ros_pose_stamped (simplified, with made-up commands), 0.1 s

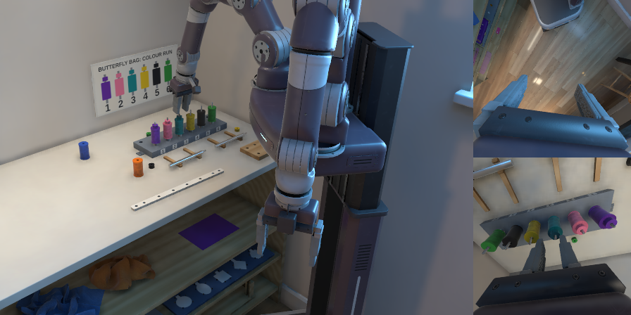R 288 -573 932, 11 -18 -98, 86 52 0, 30. L 183 402 1038, -1 -1 -100, -87 50 0, 94. Base. Camera 471 1184 1704, -19 -85 -48, -98 20 4
right_pose: {position: {x: 0.2877, y: -0.5730, z: 0.9324}, orientation: {x: 0.489, y: 0.866, z: -0.053, w: 0.093}}
right_gripper: {position: 0.0302}
left_pose: {position: {x: 0.1825, y: 0.4020, z: 1.0385}, orientation: {x: 0.500, y: -0.866, z: 0.002, w: 0.004}}
left_gripper: {position: 0.0940}
base: {forward: 0.0000, left: 0.0000, turn_left: 0.000}

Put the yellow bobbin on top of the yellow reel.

right_pose: {position: {x: 0.2498, y: -0.5831, z: 0.9475}, orientation: {x: 0.510, y: 0.855, z: -0.048, w: 0.077}}
right_gripper: {position: 0.0402}
left_pose: {position: {x: 0.1821, y: 0.4026, z: 1.0383}, orientation: {x: 0.500, y: -0.866, z: 0.003, w: 0.004}}
